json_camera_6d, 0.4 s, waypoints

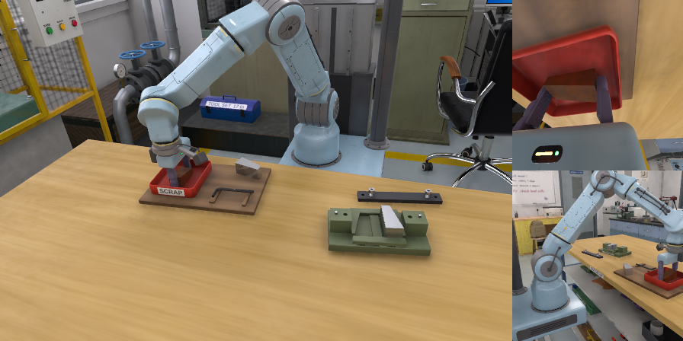R -200 27 938, 7 85 53, -26 53 -81, 69. Camera 549, -7 -84 -53
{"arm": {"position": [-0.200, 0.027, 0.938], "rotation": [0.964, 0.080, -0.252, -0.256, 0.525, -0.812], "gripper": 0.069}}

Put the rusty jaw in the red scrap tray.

{"arm": {"position": [-0.200, 0.028, 0.939], "rotation": [0.964, 0.080, -0.252, -0.256, 0.525, -0.812], "gripper": 0.072}}
